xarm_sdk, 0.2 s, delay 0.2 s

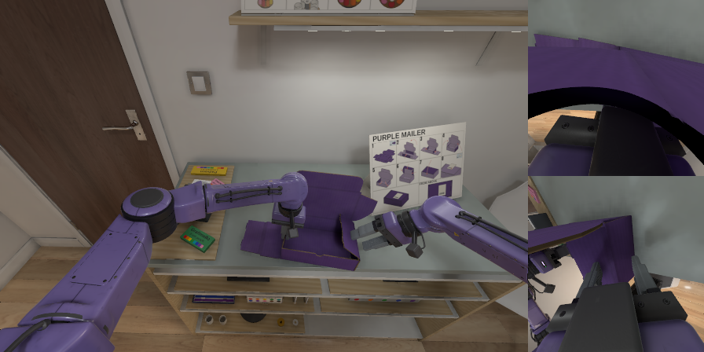R 565 -174 891, -5 68 -73, 5 -73 -69, 55. L 552 53 862, 0 2 -100, 7 -100 -2, 3. Base. Head 14 41. Camera 132 20 1466, 74 19 -65, 24 -97 0
right.set_servo_cartesian([565.0, -174.2, 891.4, -136.8, -0.1, 4.1])
right.set_gripper_position(501)
left.set_servo_cartesian([552.2, 52.6, 861.7, -178.8, 0.1, 4.0])
left.set_gripper_position(28)
base.move(0.0, 0.0, 0.0)
head.move(14.1, 40.5)

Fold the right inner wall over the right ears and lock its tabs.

right.set_servo_cartesian([563.2, -156.2, 886.9, -153.3, 0.0, 4.1])
right.set_gripper_position(506)
left.set_servo_cartesian([551.9, 51.1, 860.9, -178.5, 0.1, 4.0])
left.set_gripper_position(3)
base.move(-0.1, 0.0, 0.0)
